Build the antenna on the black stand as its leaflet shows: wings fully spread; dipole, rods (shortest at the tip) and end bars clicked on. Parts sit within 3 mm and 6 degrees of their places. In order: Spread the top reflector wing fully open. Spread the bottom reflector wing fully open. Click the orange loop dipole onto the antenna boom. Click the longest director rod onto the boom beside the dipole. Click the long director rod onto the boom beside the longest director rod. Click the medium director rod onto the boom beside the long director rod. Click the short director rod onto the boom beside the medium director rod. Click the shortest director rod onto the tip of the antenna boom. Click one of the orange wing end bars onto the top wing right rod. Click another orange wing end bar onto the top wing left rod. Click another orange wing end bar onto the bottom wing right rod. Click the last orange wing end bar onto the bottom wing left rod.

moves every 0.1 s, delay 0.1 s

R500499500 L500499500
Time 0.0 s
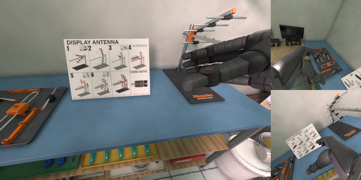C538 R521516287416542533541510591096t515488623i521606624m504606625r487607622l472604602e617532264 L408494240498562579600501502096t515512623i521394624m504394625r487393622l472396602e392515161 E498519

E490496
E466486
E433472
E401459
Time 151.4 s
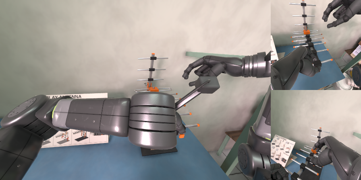C524 R550527337435572523479453586024t515528624i524566625m506566625r490540566l478539559e596581294 L535559311562578510513502401012t515471624i515432624m506456563r489457556l478459551e435542302 E498517

L499470498t500505501i500499501m500500506r500502506l501502506
L499472498t500501501m500500506r500501504
L499483498m500500502l500500503e500489497
L499494499m500500502r500500502l500500502
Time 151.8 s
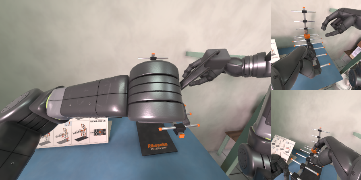C524 R550527337435572523479453586024t515528624i524566625m506566625r490540566l478539559e596581294 L535548311562578510513502401019t515477624i515430625m507457570r490459562l479461556e436537300 E498517

Lm500500502
Lr500500502l501500502
Lr500500502
Lt500503501i500495501m499500505
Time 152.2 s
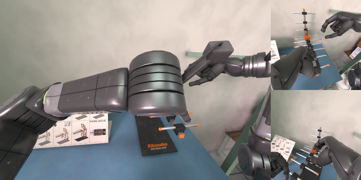C524 R550528337435572523479453586024t515528624i524566625m506566625r490540566l478539559e596581294 L535547311562578510513502401018t515477624i515430625m507457573r490459564l479461559e436536300 E498517

Lt499514502i502484502m499497521
Lt500526501i505474501m498477543
Lt500530498i504473498m500444545
Lt500521497i507481497m501444528r500501501
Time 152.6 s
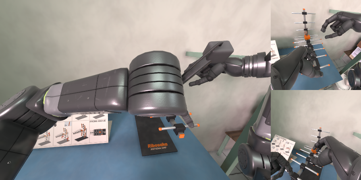C524 R550527337435572523479453586024t515528624i524566625m506566625r490540566l478539559e596581294 L535547311562578510513502401055t515497627i518407627m504445609r490459565l479461559e436536300 E498517

Lt500511497m502462507
Lm501485499
hold
hold
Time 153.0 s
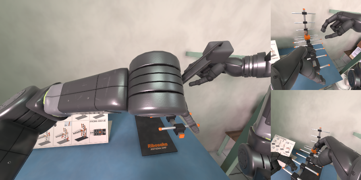C524 R550527337435572523479453586024t515528624i524566625m506566625r490540566l478539559e596581294 L535547311562578510513502401096t515512623i524394624m506394625r490460566l479461559e436536300 E498517

R499498499502499498500 L490499497
R498496501506499495500 L477499496
R497495502510498492500 L462499495500500501500
R497494502513497490500 L451499493
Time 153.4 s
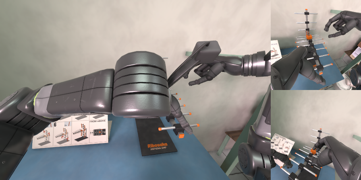C524 R550527338438574527475449583024t515528624i524566625m506566625r490540566l478539559e596580294 L528547310562578510513502401096t515512623i524394624m506394625r490460566l479461559e431537300 E498517

R498493503515496489500 L446499492501500502500e453507489
R498494503515496489500 L445500492501499502500e452506484
R499495503515497489500 L445500493500499502500
R499494502515497489500 L445500493500500502500
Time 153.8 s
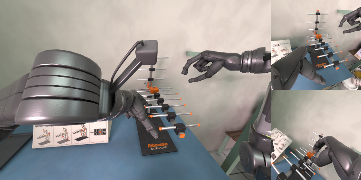C524 R550525340449576540462438568024t515528624i524566625m506566625r490540566l478539559e597579294 L505547308560579512514504401096t515512623i524394624m506394625r490460566l479461559e412540295 E498517

R498496503514496489500 L446503496500500502500
R498495503514496489500 L446505501500500502500
R498495503515497489500 L447511508500500502500
R499495502515497489500 L450516515500500502500
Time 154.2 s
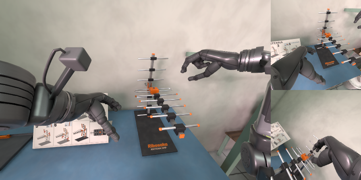C524 R550523343459574554447433552024t515528624i524566625m506566625r490540566l478539559e598578294 L482550308558580512514504401096t515512623i524394624m506394625r490460566l479461559e390548284 E498517

R499496502515496488500 L456521521501500503500
R500496502515496489500 L462524527501499503500e473522467
R500497503515496489500 L467527532
R500497503514496489500 L471528535500499502500
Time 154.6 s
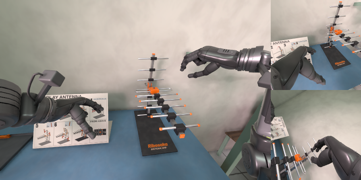C524 R550521345469565570431434530024t515528624i524566625m506566625r490540566l478539559e599579293 L462561320555582513514506401096t515512623i524394624m506394625r490460566l479461559e373562266 E498517

R500496503514497489500 L478525531
R500496502515497489500 L483520524501499501500
R500496502515496489500 L490511513
R501496502515496489500 L497504504
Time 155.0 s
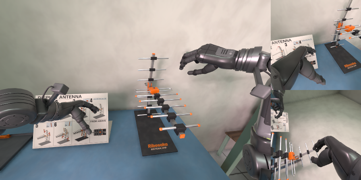C524 R550520347475555580421441515024t515528624i524566625m506566625r490540566l478539559e599579293 L454570331554583513515506401096t515512623i524394624m506394625r490460566l479461559e372566262 E498517

R501497502515497489500
R501497502515497489500
R500497503514496489500
R500497504514496489500
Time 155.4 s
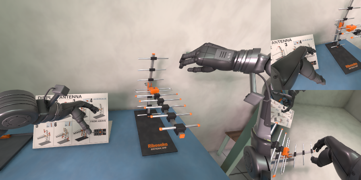C524 R551518349478539589411454499024t515528624i524566625m506566625r490540566l478539559e600581292 L454571332554583514515506401096t515512623i524394624m506394625r490460566l479461559e371567262 E498517

R500496504515496489500e497503501
R501496503515496488500e497503501
R501496503514497489500
R501496504515497489500
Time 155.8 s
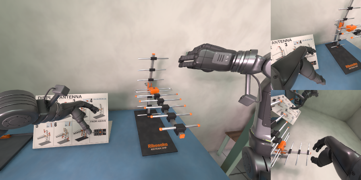C524 R551516351478523595405472485024t515528624i524566625m506566625r490540566l478539559e599582292 L454571332554583514515506401096t515512623i524394624m506394625r490460566l479461559e371567262 E498517

R500496505515496489500
R500496505515496489500
R501497504512497490500
R501497503509498492500
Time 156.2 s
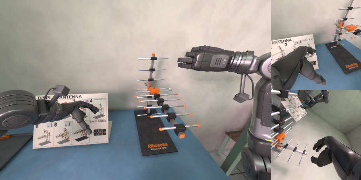C524 R551514354475505597403493476024t515528624i524566625m506566625r490540566l478539559e599582292 L454571332554583514515506401096t515512623i524394624m506394625r490460566l479461559e371567262 E498517

R501497501506499496500
hold
hold
R500499498500500500500
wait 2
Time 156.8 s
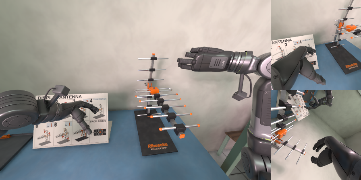C524 R551514354474500597403500474024t515528624i524566625m506566625r490540566l478539559e599582292 L454571332554583514515506401096t515512623i524394624m506394625r490460566l479461559e371567262 E498517

L501498499
L502498499
hold
hold
hold
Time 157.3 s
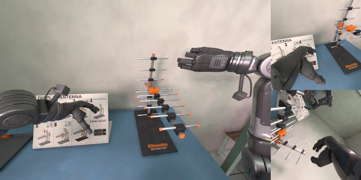C524 R551514354474500597403500474024t515528624i524566625m506566625r490540566l478539559e599582292 L454570332554583514515506401096t515512623i524394624m506394625r490460566l479461559e372567262 E498517

B500501500
B499507498
B497516495
B495526492
B493535490
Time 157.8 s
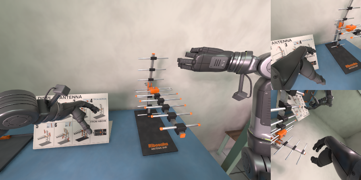C525 R551514354474500597403499474024t515528624i524566625m506566625r490540566l478539559e596582291 L454570331554583513515506401096t515512623i524394624m506394625r490460566l479461559e368567261 E498517

B491544487
B490551485
B489557483
B489560482
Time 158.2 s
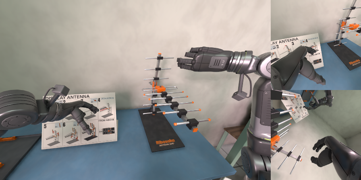C524 R550514354474500597403500474024t515528624i524566625m506566625r490540566l478539559e598582293 L454570331554583514515506401096t515512623i524394624m506394625r490460566l479461559e371567262 E498517

B489563481
B488565481
B488564481
B489562481
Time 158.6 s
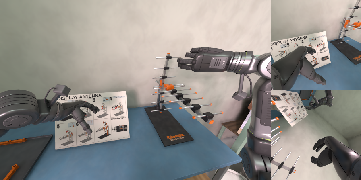C524 R551514354474500597403500474024t515528624i524566625m506566625r490540566l478539559e598582292 L454571332554583514515506401096t515512623i524394624m506394625r490460566l479461559e371567262 E498517

B489558483
B490551485
L503499499 B492545486
B493538488
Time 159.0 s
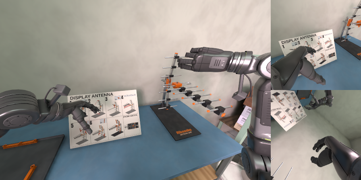C524 R551514355474500597403500474024t515528624i524566625m506566625r490540566l478539559e598582292 L455571332554583514515506401096t515512623i524394624m506394625r490460566l479461559e371567263 E498517

B494528492
B496518495
R504499499 B498509497
hold
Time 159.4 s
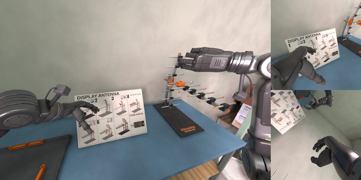C524 R551514355474500597403500474024t515528624i524566625m506566625r490540566l478539559e600582293 L455571332554583514515506401096t515512623i524394624m506394625r490460566l479461559e373567263 E498517

hold
hold
hold
hold
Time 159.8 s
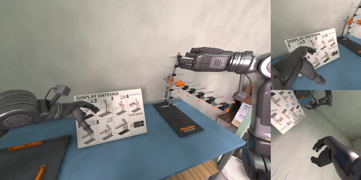C524 R551514355474500597403500474024t515528624i524566625m506566625r490540566l478539559e598582292 L454571331554583514515506401096t515512623i524394624m506394625r490460566l479461559e371567262 E498517

hold
hold
hold
E510510
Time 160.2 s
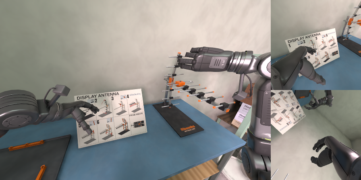C524 R551514354474500597403500474024t515528624i524566625m506566625r490540566l478539559e599582292 L454571331554583514515506401096t515512623i524394624m506394625r490460566l479461559e371567262 E498517

E528529
E544546
E543545
hold
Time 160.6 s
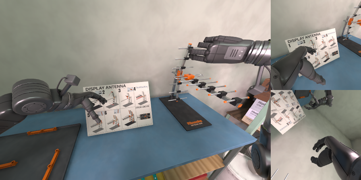C532 R566511348486500599401500486024t515528624i524566625m506566625r490540566l478539559e606579281 L467568337555583507503506400096t515512623i524394624m506394625r490460566l479461559e377564278 E505524

hold
hold
hold
hold
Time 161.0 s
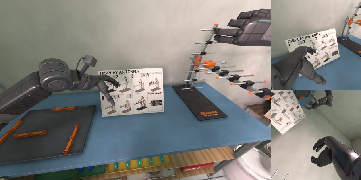C536 R574509344493500600400500493024t515528624i524566625m506566625r490540566l478539559e609577274 L475566339556583503496506400096t515512623i524394624m506394625r490460566l479461559e380562286 E509529

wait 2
L488503497t500492501i500507501m500503500
L474508496500499500500t500487501i500513501m500509500
L461512495501497501500t500484501i500515501m500513500
L454515494501497501500t500486500i500513500m500512500
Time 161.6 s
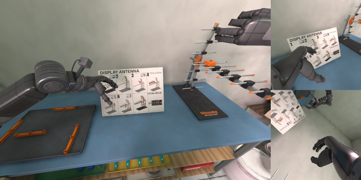C536 R574510344493500600400500493024t515528624i524566625m506566625r490540566l478539559e609577274 L470568338555583504497506400089t515505624i524402625m506398625r490460566l479461559e376563281 E509529

L451516493501498501500t500487500i500513500m500512500
L452516494501498501500t500487500i500512500m500512500
L452515494500497501500t500487500i500513500m500512500
L453515494500497501500t500489500i500512500m500512500
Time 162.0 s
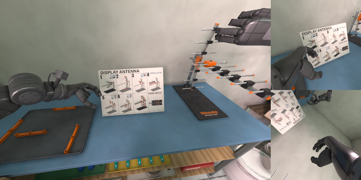C536 R574509344493500600400500493024t515528624i524566625m506566625r490540566l478539559e609577274 L446576336554584507501508400051t515485624i524421625m506416625r490460566l479461559e364556253 E509529

L451516494501497501500t500491500i500505500m500512500
L452516493501498501500t500498500i500505500m500511500e498482460
L452515493500498502500t500498500m500505500
L453513494500498502500t500498500i500502500
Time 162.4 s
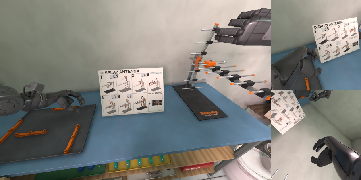C536 R574509344493500600400500493024t515528624i524566625m506566625r490540566l478539559e609578274 L427583334552585510505509400031t515476624i524430625m506430625r490460566l479461559e362549238 E509529

L451514495499498503500t501482495i499509498m500507497r500499498l500500498
L451513495499498505500t500499500i500501500m500501500r501500500l500501500
L452511494499498506500t501488497i499507498m500507498r500500499l500500499
L451510494499498506500t500507502i500496501m500497501r500500501l500500501
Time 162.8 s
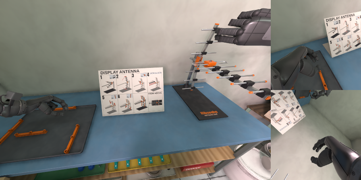C536 R574509344493500600400500493024t515528624i524566625m506566625r490540566l478539559e609578274 L406589332548587511507508401015t515466622i523437624m506435624r490460565l479461559e363545228 E509529

L451509494498498507500m500497501
L451508494498498508500t499508502
L451507494497498508500m500499501
L453506495497499509500
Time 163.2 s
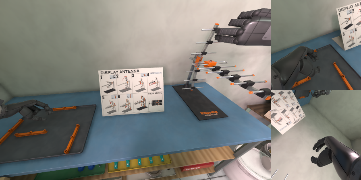C536 R574509344493500600400500493024t515528624i524566625m506566625r490540566l478539559e610577274 L384594330539591510510507401024t515472624i523433625m506433625r490460566l478461559e363545223 E509529

L453507495497499509500
L452508495497499509500
L452509495498498509500
L453511495498498508500
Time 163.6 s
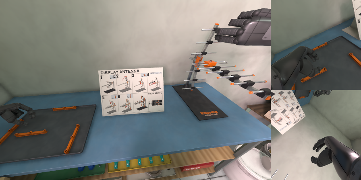C536 R574509344493500600400500493024t515528624i524566625m506566625r490540566l478539559e610577274 L362598328527596506511504401025t515473624i523433625m506433625r490460566l478461559e363545224 E509529

L459519495498499507500
L465527496498499507500
L479528497499499505500
L492524499
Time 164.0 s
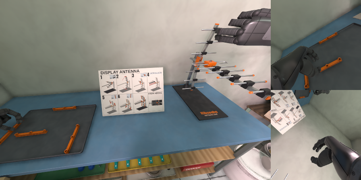C536 R574509344493500600400500493024t515528624i524566625m506566625r490540566l478539559e610578274 L341608326516599504513502401025t515473624i523433625m506433625r490460566l478461559e362548229 E509529

L499513499
L501503499
hold
hold
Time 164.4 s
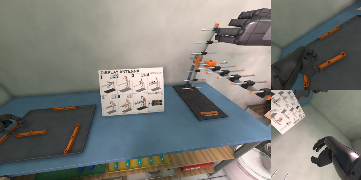C536 R574509344493500600400500493024t515528624i524566625m506566625r490540566l478539559e610577274 L340614325515599504513502401025t515473624i523433625m506433625r490460566l478461559e362549229 E509529

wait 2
L501499500
hold
L502498500
hold
L501499500
hold
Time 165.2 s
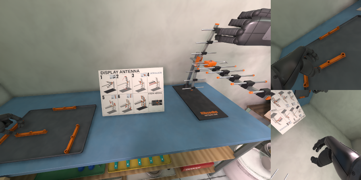C536 R574509344493500600400500493024t515528624i524566625m506566625r490540566l478539559e610578274 L340614326515599504513502401025t515473624i523433625m506433625r490460566l478461559e362549230 E509529

L500506499
L499518498499500501500
L499524498499499502500t500494500i500505500m500505500
L500522499
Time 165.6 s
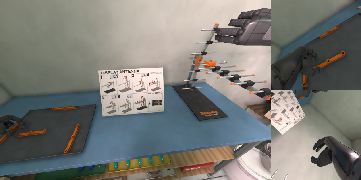C536 R574509344493500600400500493024t515528624i524566625m506566625r490540566l478539559e610578274 L340619325514599503513501401025t515473624i523433625m506433625r490460566l478461559e362550231 E509529

L501513499t500495500i500505500m500506500
Lt500495500i500505500m500506500
L501500499t500496500i500505500m500505500
Li500503500m500503500
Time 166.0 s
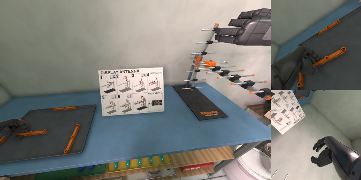C536 R574509344493500600400500493024t515528624i524566625m506566625r490540566l478539559e610578274 L340624325513599504514502401011t515466625i524440626m506439626r490460566l478461559e362550232 E509529

Lt500495498i500503499m500503498r500500499
Lt501488496i499505498m500506497r500500497l501500497
R494500498499500502500t500498500i500502500m500502500 L501493498t502483494i499508497m499508496
R483501496497499505500 L501479499r500500497
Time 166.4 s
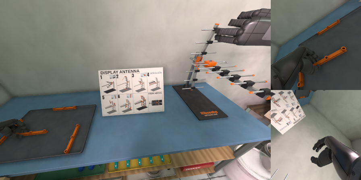C536 R573509344493501600400499493025t515527624i524567625m506566625r490540566l478539559e609578274 L340623325513599503514501401007t515464624i524441625m506441625r490460564l479461557e362550232 E509529

R470503493495499507500m500502500 L503463500500500499500i498508497m499508497r500500497l501499498
R460504491493499510500 L508452500500500497500l501499498e501496489
R454504490492499512500 L516449501500500494500r500500497l500500498
R453504490492498512500 L523450502501499491500l500500498
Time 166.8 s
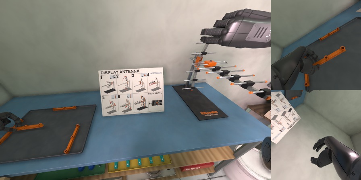C536 R556512341491509599402484492028t515526624i524568625m506568625r490540566l478539559e604580278 L343605326518598504514501401007t515464624i523442625m506442625r490460561l479460555e362548228 E509529

R454505490492498512500e477504516 L528453503501499490500m500507497r500499497l500500498
R453505490491498512500e473505518 L530453504501499489500
R453505491491498512500 L530453504501499488500t501484494r500499498l500499498
R454505491492499512500 L530454503501499488500
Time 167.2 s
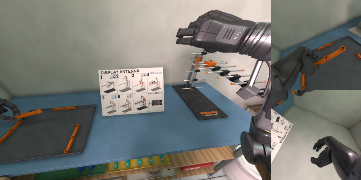C536 R538514337486519597406468493028t515526624i524568625m506568625r490540566l478539559e597581283 L354587327531595505516500401007t515464624i523442625m506442625r490459558l479460553e363547226 E509529

R453505491492499512500 L531454503501499489500
R454505494492498512500 L531454503501499489500r499499499l500499499
R462506501494499510500e478502509 L531455504501500488500
R476507511497499505500e491501503 L532457504501500488500
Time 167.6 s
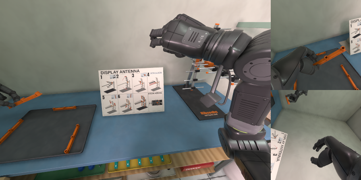C536 R515517335480528594414450497028t515526624i524568625m506568625r490540566l478539559e582582290 L370565329549587507517499401007t515464624i523442625m506442625r490458556l478458551e363546228 E509529

R490505512499499502500e496502501 L536459504501499489500
R498502506e497502500 L540462504501499490500
L543467504500500490500
R501499499500500500500 L545471505500500490500
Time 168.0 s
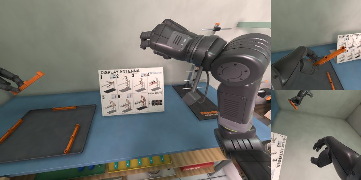C536 R512519338479528594415448497028t515526624i524568625m506568625r490540566l478539559e581583290 L385550330560580509518497402007t515464624i523442625m506442625r490458556l478458551e363547232 E509529

L548477506500499490500
L550482506500499491500
L552486506500500491500
L555490506500500492500
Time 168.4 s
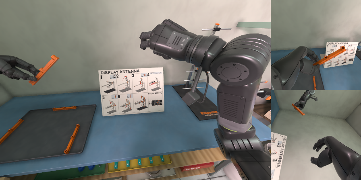C536 R512519338479529593415448497028t515526624i524568625m506568625r490540566l478539559e581583290 L406540333570571509518494402007t515464624i523442625m506442625r490458556l478458551e362549240 E509529

L555494506500500493500
L554497506500500493500
L554498506500500493500t500488496m500506498r500499499
L554497505500500493500t500489497i500507498m500505498e510511536
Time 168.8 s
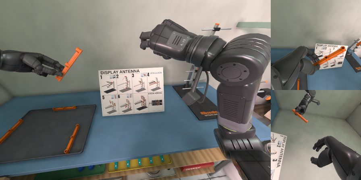C536 R512519338479529594415448497028t515526624i524568625m506568625r490540566l478539559e581583290 L430538336577563509518492402007t515464624i523442625m506442625r490458556l478458551e364554252 E509529

L554497505500500493500t500490497i500506498e513509537
L555497505500500493500
L554498506500500494500t501489496i499505498
L555498506500501494500
